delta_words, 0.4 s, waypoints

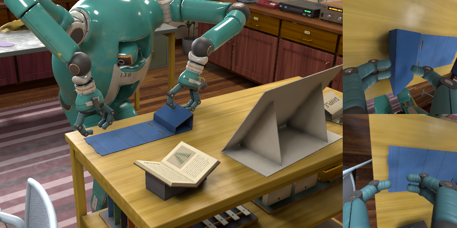R -229 634 1257, 16 98 10, 74 -18 65, 29, tips 0 -25 130, 12 21 130, -12 21 131. L 34 634 1428, -33 92 -22, -76 -40 -51, 37, tips 0 30 131, 12 -24 130, -12 -25 130. Base. Camera 687, 0 41 91, 100 -1 0

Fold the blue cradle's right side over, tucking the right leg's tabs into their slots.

R left 8 down 11 near 5 tipaway 1 cw 8 tipleft 2 close 5t500504500i500498500m500499499 L right 3 away 1 tipnear 4 tipleft 5 close 4t500495498i500501500m500500500 B500500500
